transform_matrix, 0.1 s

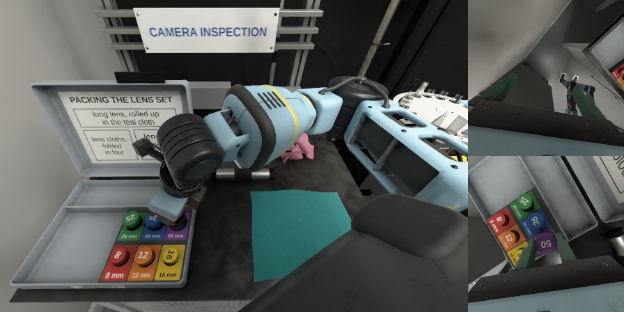R 449 -33 95, 27 24 -93, 68 -74 0, 39. L 400 474 282, 0 0 -100, 0 -100 0, 110. Base. Head -30 45. Camera 201 -40 464, 61 -35 -71, -50 -87 0
right matrix: 0.687 0.676 0.267 0.449 0.630 -0.737 0.245 -0.033 0.362 0.000 -0.932 0.095; gripper: 0.039
left matrix: 1.000 0.001 0.000 0.400 0.001 -1.000 0.001 0.474 0.000 -0.001 -1.000 0.282; gripper: 0.110
base: 0.000 0.000 0.000
head: -0.521 0.786

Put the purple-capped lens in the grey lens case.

right matrix: 0.688 0.675 0.267 0.449 0.629 -0.738 0.245 -0.033 0.363 0.000 -0.932 0.090; gripper: 0.035
left matrix: 1.000 0.001 0.000 0.399 0.001 -1.000 0.000 0.474 0.000 0.000 -1.000 0.283
